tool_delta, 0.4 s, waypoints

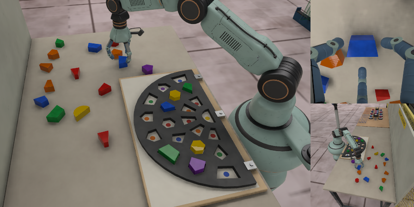R -136 695 1056, 0 100 -1, -40 -1 -92, 73, tips 0 -45 147, 39 22 146, -38 22 147. Base. Camera 742, 2 69 73, 100 -2 0

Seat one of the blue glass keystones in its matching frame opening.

R500500514500499501490t500505500i496498500m504497500 B500500500
